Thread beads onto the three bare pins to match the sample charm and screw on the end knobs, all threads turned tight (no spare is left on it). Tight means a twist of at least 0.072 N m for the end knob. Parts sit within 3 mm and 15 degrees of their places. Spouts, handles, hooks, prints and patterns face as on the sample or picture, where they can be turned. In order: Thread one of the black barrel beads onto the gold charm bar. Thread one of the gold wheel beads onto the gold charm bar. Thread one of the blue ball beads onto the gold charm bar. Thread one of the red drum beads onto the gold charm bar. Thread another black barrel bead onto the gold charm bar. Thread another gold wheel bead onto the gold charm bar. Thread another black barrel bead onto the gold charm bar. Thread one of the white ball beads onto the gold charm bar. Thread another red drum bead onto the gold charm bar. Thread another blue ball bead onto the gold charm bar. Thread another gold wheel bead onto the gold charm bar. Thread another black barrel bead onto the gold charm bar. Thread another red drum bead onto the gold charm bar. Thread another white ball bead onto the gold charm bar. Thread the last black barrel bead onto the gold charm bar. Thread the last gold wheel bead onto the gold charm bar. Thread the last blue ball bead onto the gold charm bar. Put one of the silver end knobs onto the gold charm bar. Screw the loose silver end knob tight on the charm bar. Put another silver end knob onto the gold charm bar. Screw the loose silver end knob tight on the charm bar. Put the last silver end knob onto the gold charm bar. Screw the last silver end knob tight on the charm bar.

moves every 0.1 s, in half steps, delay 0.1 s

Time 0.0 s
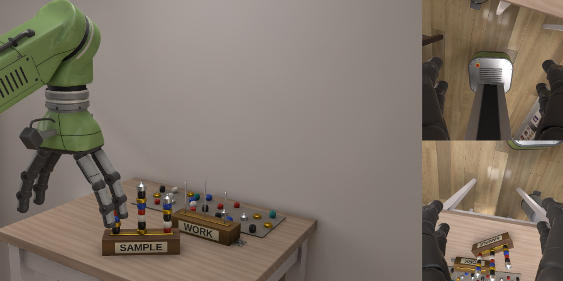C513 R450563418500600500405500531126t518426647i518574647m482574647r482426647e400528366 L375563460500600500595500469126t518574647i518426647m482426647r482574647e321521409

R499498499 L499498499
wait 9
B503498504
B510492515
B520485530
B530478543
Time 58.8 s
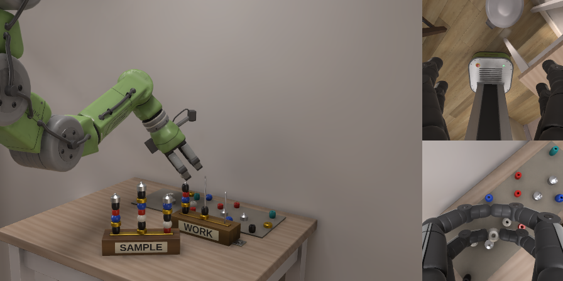C513 R491582529554583517529501404000t518492630i518504630m482515630r482486631e431545448 L359563510500600500598500519126t518574647i518426647m482426647r482574647e336521439

R530454406497556500500
R528454405499556499500
R527456403499556499500
R527458406497554500500
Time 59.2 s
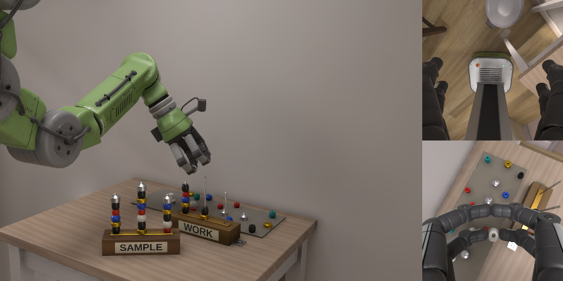C513 R498573508556583494489501401000t518492630i518504630m482515630r482486631e432542445 L359563510500600500598500519126t518574647i518426647m482426647r482574647e336521439

R524464412497552500500
R520474422497546500500
R516486440497534500500
R511494460499522499500i500497499
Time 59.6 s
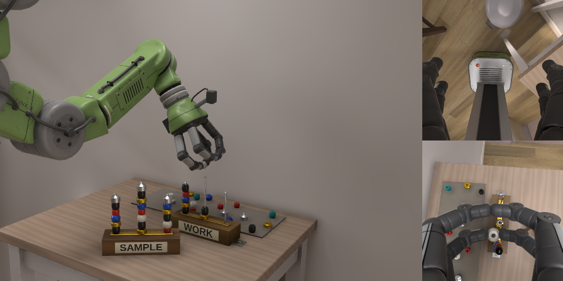C513 R503566490550583475455500411000t518492630i518504630m482515630r482486631e433538443 L359563510500600500598500519126t518574647i518426647m482426647r482574647e336521439

R503498480499512499500t500501499
R498498493
hold
Ri500498498
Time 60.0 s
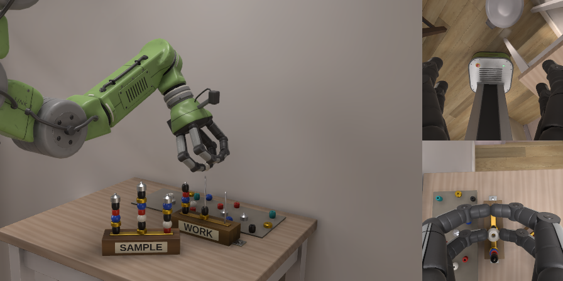C513 R504566487548582471448500414000t518491630i518504630m482515630r482486631e434537443 L359563510500600500598500519126t518574647i518426647m482426647r482574647e336521439

hold
R500506497
R501514496
R500514497
R499510499
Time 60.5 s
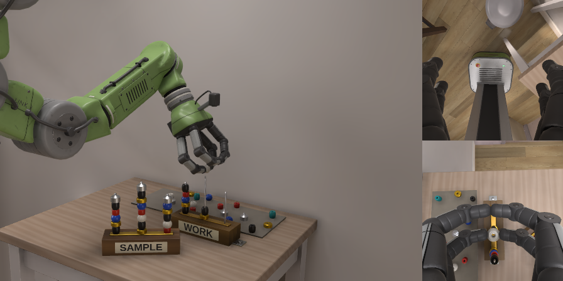C513 R504567486548582470448499414000t518492630i518504630m482515630r482486631e434538443 L359563510500600500598500519126t518574647i518426647m482426647r482574647e336521439

R499510499
R497512497
R497518497
R499526499
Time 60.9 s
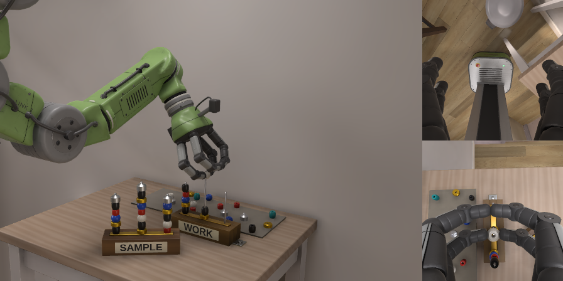C513 R504570487548582470448499414000t518492630i518504630m482515630r482486631e434539442 L359563510500600500598500519126t518574647i518426647m482426647r482574647e336521439

R500536497
R500542497
R497544497
R497540497i500498499
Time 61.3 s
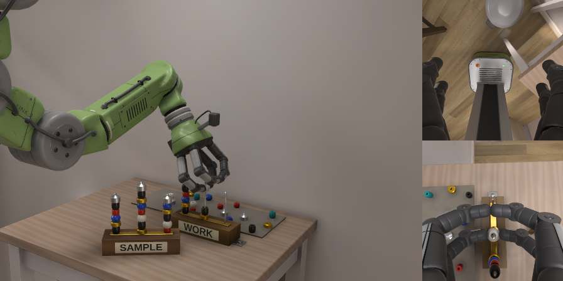C513 R504578487548582470448499414000t518492630i518504630m482515630r482486631e433543441 L359563510500600500598500519126t518574647i518426647m482426647r482574647e336521439

R499528499t500498500i500502500m500499499r500501499
R499518499t500492501i500511501m500502500r500497500
Rt500488500i500516500m500505500r500494499
Rt500490500r500494499
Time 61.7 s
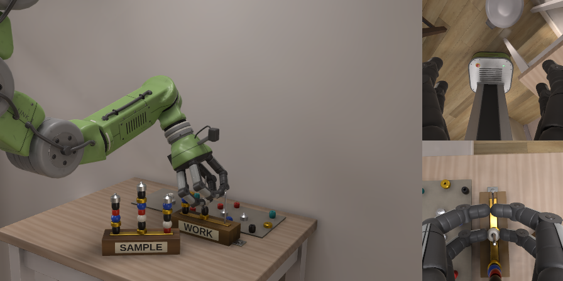C513 R504585487548582470448499414002t518489630i518507630m482516630r482485631e433545441 L359563510500600500598500519126t518574647i518426647m482426647r482574647e336521439

Ri500508500r500496500
Rt500499500
R499494499
R499470499
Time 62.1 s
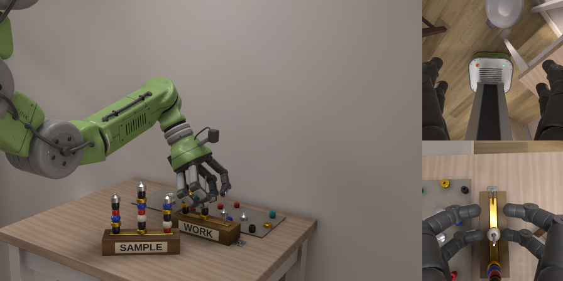C513 R504586487548582470448500414025t518479630i518520630m482520630r482480630e433546440 L359563510500600500598500519126t518574647i518426647m482426647r482574647e336521439

R500440500501498501500
R504414515503496503500
R509412537501492504500
R518458570503486508500
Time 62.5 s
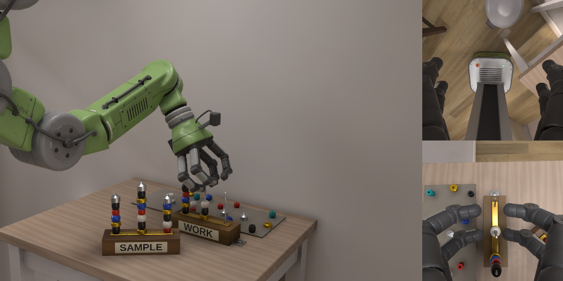C513 R504574488548583472450500413025t518480631i518520630m482520630r482480630e434541443 L359563510500600500598500519126t518574647i518426647m482426647r482574647e336521439

R525518594506482511500
R527556601506480511500
R524574593506480511500
R518580576506482508500
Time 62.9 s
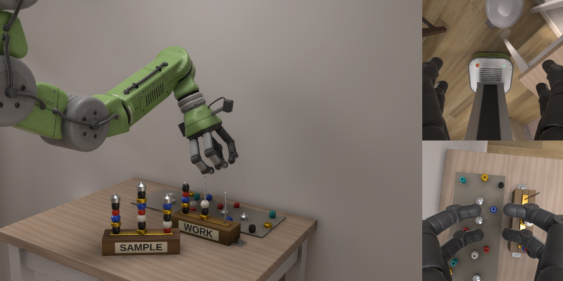C513 R509575507544587480461498408025t518480631i518520630m482520630r482480630e442538456 L359563510500600500598500519126t518574647i518426647m482426647r482574647e336521439

R514578558507486507500
R508566538507490504500
R503550520
R500528506503498500500
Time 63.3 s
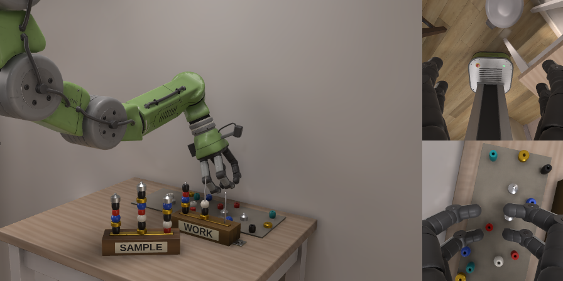C513 R513591521541590486470499404025t518480631i518520630m482520630r482480630e447539464 L359563510500600500598500519126t518574647i518426647m482426647r482574647e336521439

R499510499
hold
hold
R499510496
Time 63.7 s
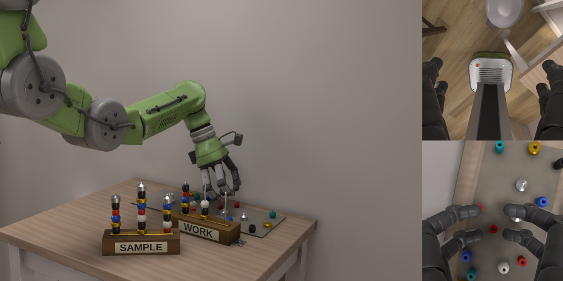C513 R513595523541590487471499404025t518480631i518521630m482520630r482480630e447540464 L359563510500600500598500519126t518574647i518426647m482426647r482574647e336521439

R499522496
R500524497
R500520497t500504500i500498500m500497500r500503500
R499514496t500506500i500495500m500495500r500505500
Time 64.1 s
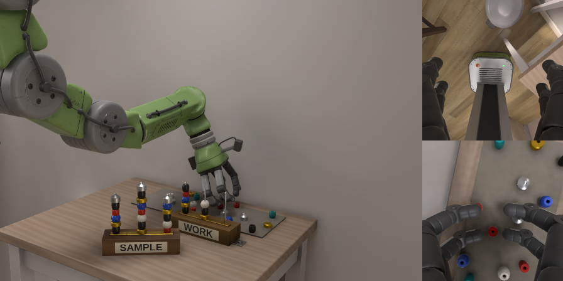C513 R513599522541590487471499404025t518480631i518521630m482520630r482480630e447541464 L359563510500600500598500519126t518574647i518426647m482426647r482574647e336521439

R497508497
Rt500503500i500495500m500495500r500505500
Rt500502500i500495500m500495500r500505500
Rt500502500i500495500m500495500r500505500
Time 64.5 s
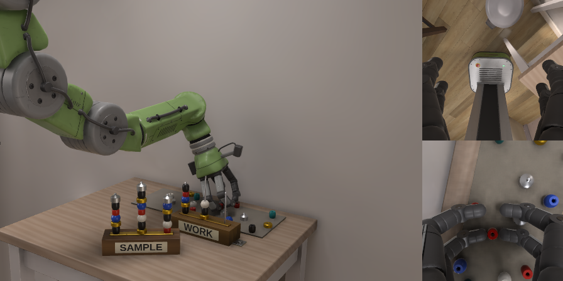C513 R513602522541590487471500404015t518485631i518516630m482515630r482485630e447542464 L359563510500600500598500519126t518574647i518426647m482426647r482574647e336521439

Rt500503500i500495500m500500501r500501500
Rt500504500i500495500m500501500r500499500
Rt500504500i500495500
Rt500504500i500495500
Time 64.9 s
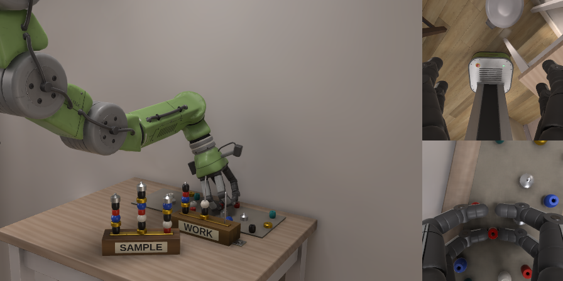C513 R513601522541590488471500404006t518489631i518510630m482514631r482486631e447542464 L359563510500600500598500519126t518574647i518426647m482426647r482574647e336521439

Rt500504500i500495500
R500494497t500504500i500497500
R500474494t500502500i500499500m500499500r500501500
R497448489500502500500t500501498i500497498m500496498r500504498
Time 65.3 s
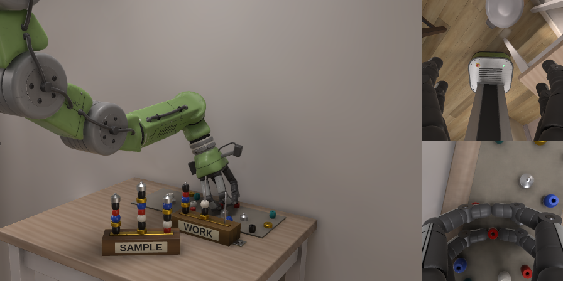C513 R513601522541590487471500404000t518493631i518506631m482514631r482486631e447542464 L359563510500600500598500519126t518574647i518426647m482426647r482574647e336521439

R490426468501506501500t500500498
R485418446500510500500t500501498i500495497m500495498r500505498
R481416434500514500500t500502499i500496498
R478418428499516501500m500496499
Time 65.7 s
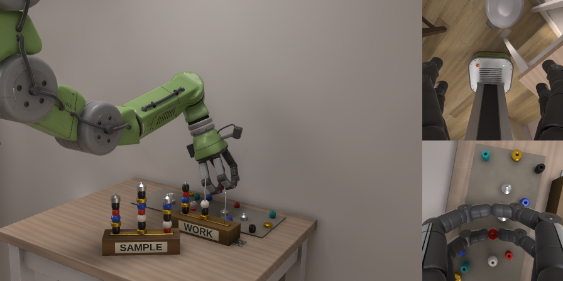C513 R512587516540591487468500405000t518492630i518505630m482513630r482487630e445540459 L359563510500600500598500519126t518574647i518426647m482426647r482574647e336521439

R479424424497516500500
R479432421497516500500
R479442421499516501500
R481456425499516501500
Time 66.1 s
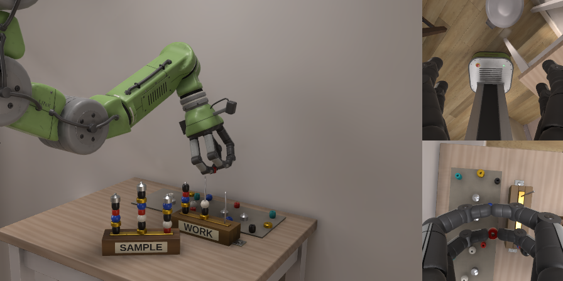C513 R507571499539591483457501410000t518492631i518505630m482513631r482487631e440538450 L359563510500600500598500519126t518574647i518426647m482426647r482574647e336521439

R484482442497512500500
R488506463497508500500
R494510480
R498504493499502501500t500501499i500497498
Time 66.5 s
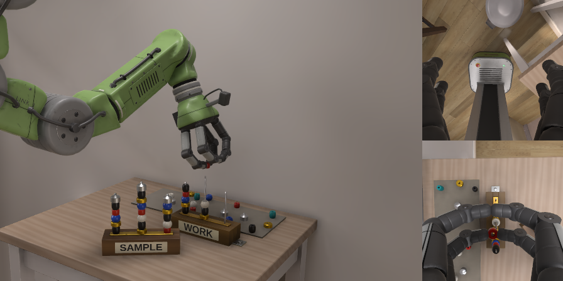C513 R504566487537591479450501414000t518492631i518505630m482513631r482487631e437536443 L359563510500600500598500519126t518574647i518426647m482426647r482574647e336521439

hold
hold
R497498497i500498499
R497504497
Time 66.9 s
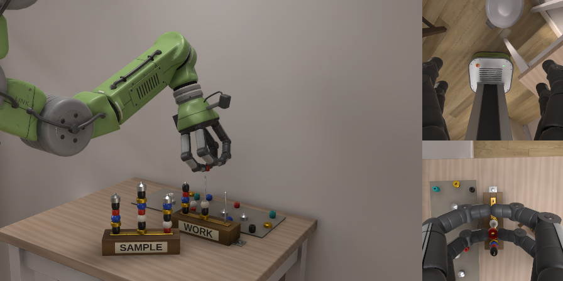C513 R504567487536591478449500414000t518492630i518505630m482513631r482487631e437536443 L359563510500600500598500519126t518574647i518426647m482426647r482574647e336521439

R496512499
R496514499
R499510499
R500510497
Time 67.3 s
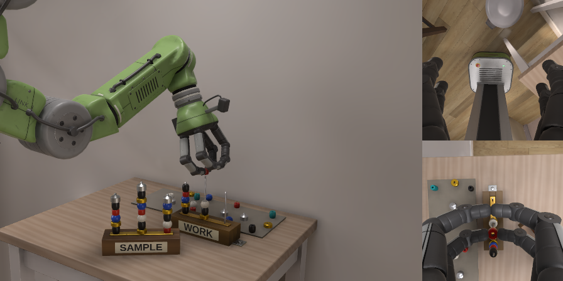C513 R503569487536591478449500414000t518492630i518505630m482513631r482487631e436538442 L359563510500600500598500519126t518574647i518426647m482426647r482574647e336521439

R499512496
R497522497
R497532497
R499540499
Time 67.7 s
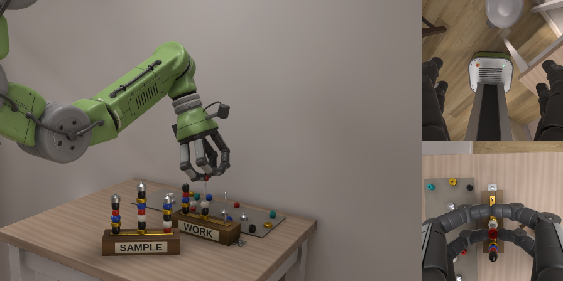C513 R503573487536591478449500414000t518492630i518505630m482513631r482487631e436540442 L359563510500600500598500519126t518574647i518426647m482426647r482574647e336521439

R499544499t500501499
R499534499t500498500i500502500m500499499r500501499
R497522497t500491501i500510500m500504499r500496500
Rt500488500i500515500m500507500r500493500
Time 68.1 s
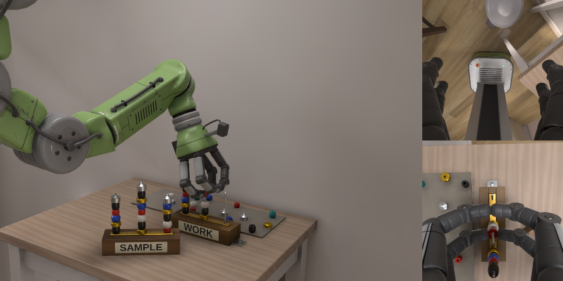C513 R503582487536591478449500414000t518491630i518505630m482513631r482487631e435544441 L359563510500600500598500519126t518574647i518426647m482426647r482574647e336521439

Rt500490500m500507500r500493500
Rm500504500r500496500
R500500497t500499500
hold
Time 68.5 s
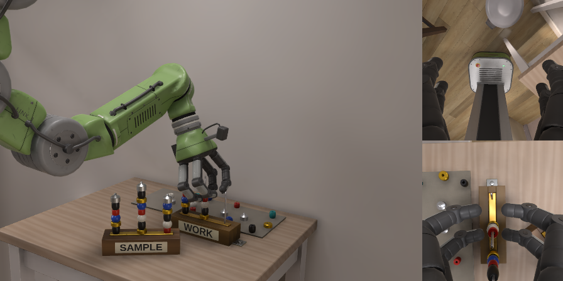C513 R503583487536591478449500414024t518480631i518519630m482520631r482480631e435544441 L359563510500600500598500519126t518574647i518426647m482426647r482574647e336521439

R499494499
R499468499
R499442501499498499500
R500428525499482496500
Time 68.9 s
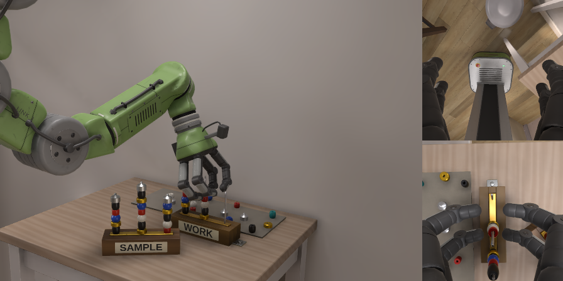C513 R503581487536591478449500414024t518480631i518520630m482520630r482480631e435543441 L359563510500600500598500519126t518574647i518426647m482426647r482574647e336521439

R502430552497464494500
R504466579497446492500e503486523
R506506598498432490500
R503536603500428489500
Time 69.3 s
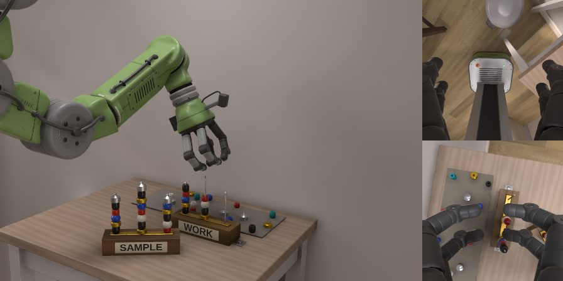C513 R504568498545589487472500404024t518480631i518520630m482520630r482480631e436538445 L359563510500600500598500519126t518574647i518426647m482426647r482574647e336521439

R501548602501428487500
R498558599504428487500
R497562595507430490500
R497562586508436491500
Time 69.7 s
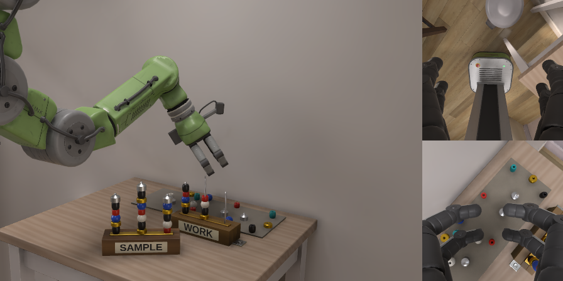C513 R505578522552584512526498403024t518480631i518520630m482520630r482480631e436543448 L359563510500600500598500519126t518574647i518426647m482426647r482574647e336521439

R497560575510444493500
R496552552508460494500
R498538531507474496500
R497522514504486499500
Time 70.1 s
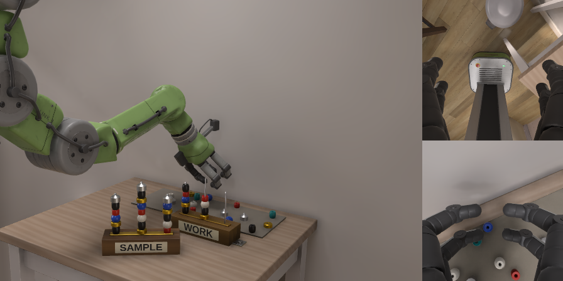C513 R505591539547581536562499421024t518480631i518520630m482520630r482480631e437547450 L359563510500600500598500519126t518574647i518426647m482426647r482574647e336521439

hold
hold
hold
R500510497
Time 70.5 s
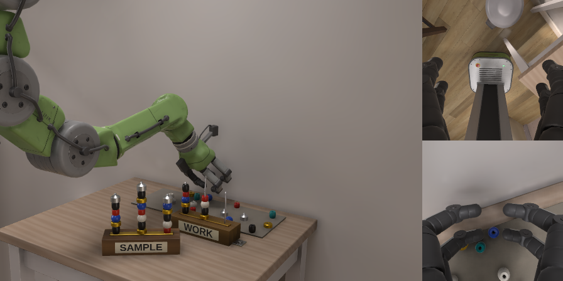C513 R505594541545580540566500425024t518480631i518520630m482520630r482480631e437548450 L359563510500600500598500519126t518574647i518426647m482426647r482574647e336521439

R501520499
R501522499
R499520499t500504500i500497500m500498500r500503500
R497514497t500506500i500495500m500495500r500505500
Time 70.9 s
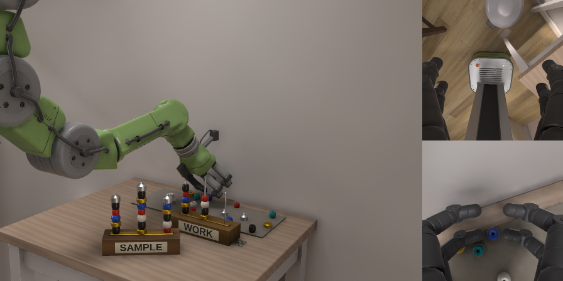C513 R505598541545580540566500425024t518480631i518520630m482520630r482480631e437548450 L359563510500600500598500519126t518574647i518426647m482426647r482574647e336521439

R497506497r500505500
R499502499t500504500i500495500m500495500r500505500
Ri500495500m500495500r500505500
Rt500502500i500495500m500501500r500499500
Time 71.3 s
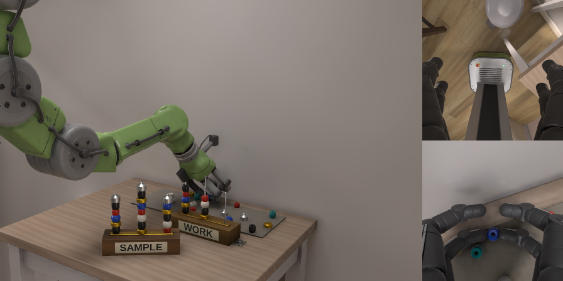C513 R505600541545580540566500425014t518486631i518515630m482515630r482485631e437549450 L359563510500600500598500519126t518574647i518426647m482426647r482574647e336521439

Rt500503500i500495500m500501500r500499500
Rt500504500i500495500
Rt500504500i500495500
Rt500504500i500495500
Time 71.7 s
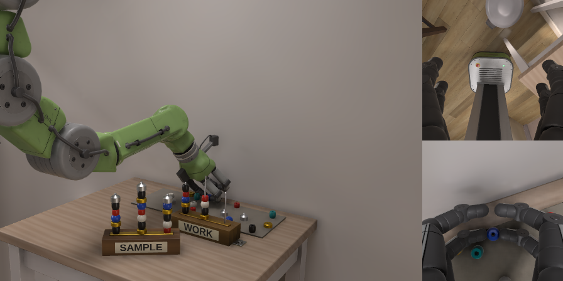C513 R505600541545580540566500425004t518489631i518509631m482516631r482484631e437549450 L359563510500600500598500519126t518574647i518426647m482426647r482574647e336521439

Rt500504500i500496500
Rt500504500
R499490496t500499499i500499499m500499499r500502499
R498470490500504500500t500500498i500496497m500496498r500504498
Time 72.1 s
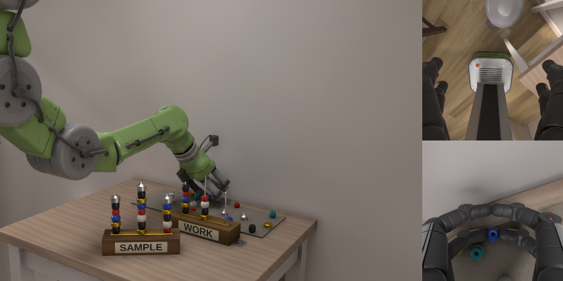C513 R505600541545580540566500425000t518493631i518506631m482516631r482484631e437549450 L359563510500600500598500519126t518574647i518426647m482426647r482574647e336521439

R498446479500514500500
R498434453500532500500t500503498i500495497m500495498r500505498
R500430431500548500500t500502499i500497499m500497499r500503499
R500432417499556499500
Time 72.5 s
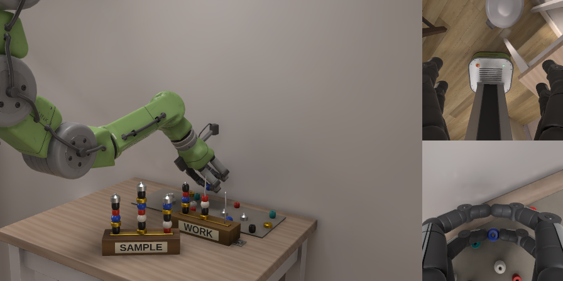C513 R505591536549580534557500418000t518492630i518505630m482515630r482486630e436548447 L359563510500600500598500519126t518574647i518426647m482426647r482574647e336521439

R497438411499562499500r500503499
R497444408499564499500
R497448408497564500500
R496450407499566501500
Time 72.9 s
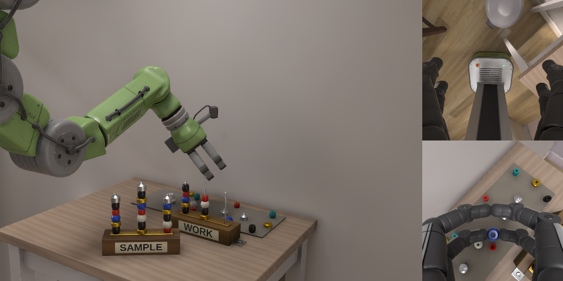C513 R505577516560580510516501401000t518492630i518505630m482515630r482486630e433546444 L359563510500600500598500519126t518574647i518426647m482426647r482574647e336521439

R496454407500566500500
R495460411497562500500
R493470421497556500500
R495484442497542500500
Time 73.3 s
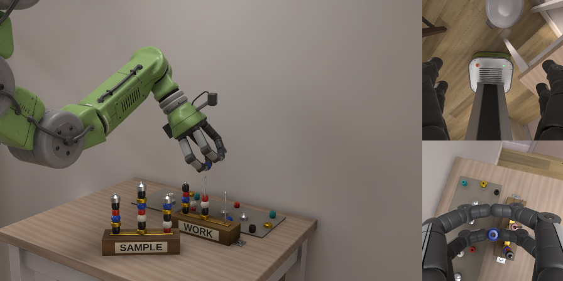C513 R504567496557580482469501405000t518492630i518505630m482515630r482486630e433541443 L359563510500600500598500519126t518574647i518426647m482426647r482574647e336521439

R497496460497528500500
R498498479t500501499
hold
R497498497500502500500
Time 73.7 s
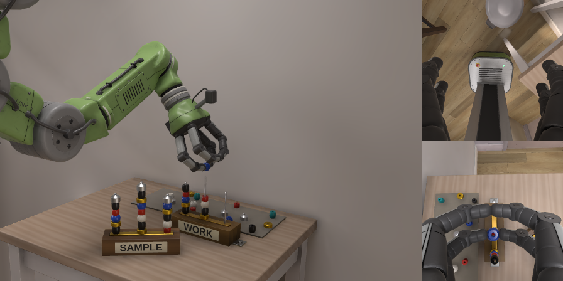C513 R504566487552580470449500414000t518492630i518505630m482515630r482486630e433539443 L359563510500600500598500519126t518574647i518426647m482426647r482574647e336521439

hold
hold
R501508496
R501516496
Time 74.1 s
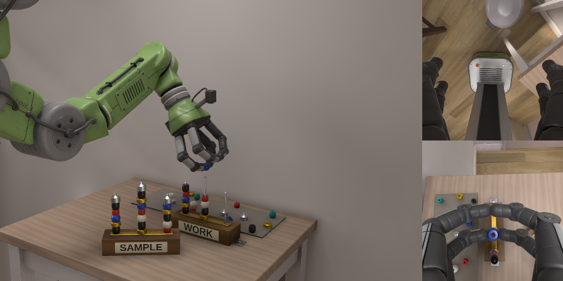C513 R503565487552580469449500414000t518492630i518505630m482515630r482486630e433539443 L359563510500600500598500519126t518574647i518426647m482426647r482574647e336521439

R500514497i500498499
R499510499500500500500
R497510497
R497514497
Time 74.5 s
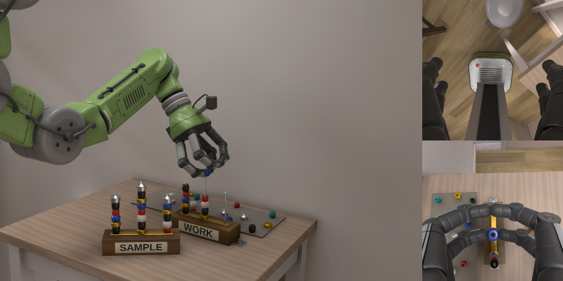C513 R504569487552580469449500414000t518492630i518505630m482515630r482486630e433540442 L359563510500600500598500519126t518574647i518426647m482426647r482574647e336521439

R499530496
R500542497
R499540499t500497500i500503500m500500499r500500499
R497528497t500490502i500512500m500504500r500496500
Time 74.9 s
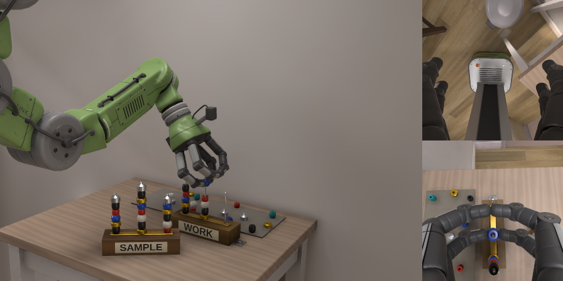C513 R504575486552580469449500414000t518492630i518505630m482515630r482486630e433543442 L359563510500600500598500519126t518574647i518426647m482426647r482574647e336521439

R497514497t500486501i500517500m500507500r500492500
Rt500489501m500507501r500492500
hold
Rt500499499i500504500r500498500
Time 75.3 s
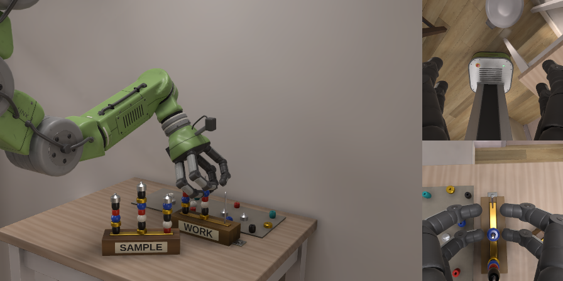C513 R504580486552580469449500414024t518479632i518519630m482521630r482479630e432545441 L359563510500600500598500519126t518574647i518426647m482426647r482574647e336521439

Rt500500499
R499494499
R499470499
R499446504500494500500
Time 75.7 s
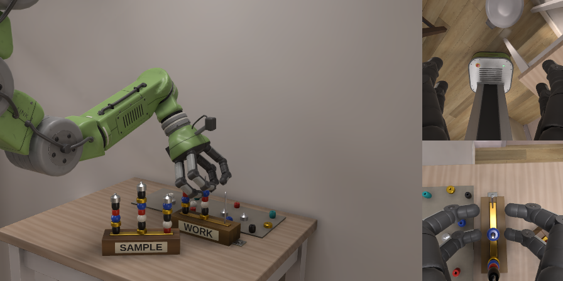C513 R504579486552580469449500414029t518478631i518522630m482523631r482477630e432544441 L359563510500600500598500519126t518574647i518426647m482426647r482574647e336521439

R495446534500470503500
R490462562501446504500
R488488581501432504500
R487514588501426504500
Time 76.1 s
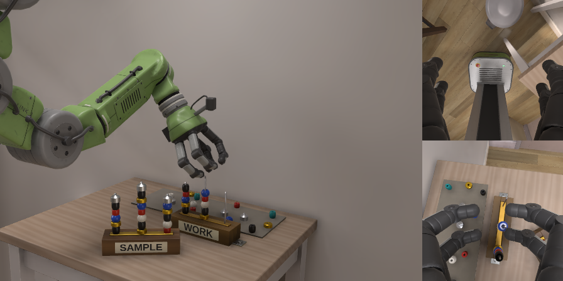C513 R503569494556581481469499405029t518478631i518523630m482523631r482477630e432542442 L359563510500600500598500519126t518574647i518426647m482426647r482574647e336521439

R484528591501424504500
R483534589503422506500
R481536588502422507500
R479540588500422506500
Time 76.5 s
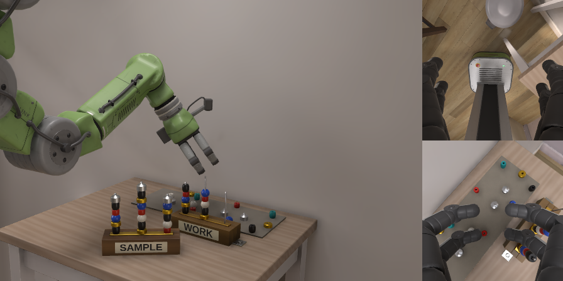C513 R500575515554583513525499403029t518478631i518523630m482523631r482477630e432545442 L359563510500600500598500519126t518574647i518426647m482426647r482574647e336521439

R479546588500424506500
R477550587500424506500
R478548579500428503500
R480546570500436503500
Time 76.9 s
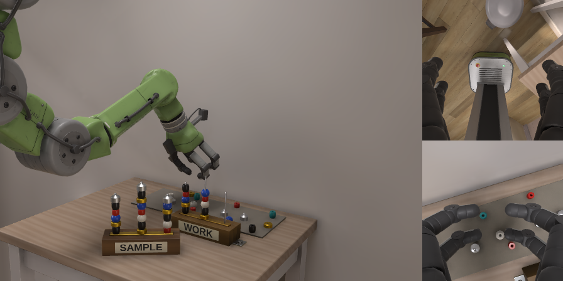C513 R495585536535586537574499432029t518478631i518523630m482523631r482477630e435546447 L359563510500600500598500519126t518574647i518426647m482426647r482574647e336521439

R485542553500452503500
R489532534501468501500
R493518513501482501500
hold
